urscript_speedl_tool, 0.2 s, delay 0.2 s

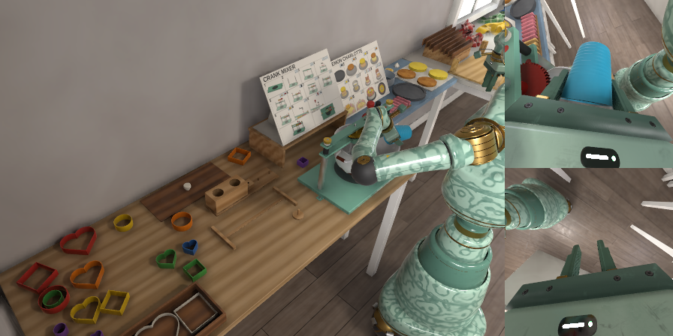R 1004 824 1511, -1 100 -1, 5 1 100, 31. L 573 920 1289, 59 68 44, 28 34 -90, 73. Base. Camera 1943, 0 65 76, 100 0 0

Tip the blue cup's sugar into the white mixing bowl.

speedl(in_tool([0.000, 0.000, 0.000, 0.00, 0.00, 0.00]), a=5) # right
rq_move(184) # right
speedl(in_tool([0.032, -0.020, -0.038, -0.33, -1.23, 0.32]), a=5) # left
rq_move(99) # left
set_base([0.000, 0.000, 0.00])
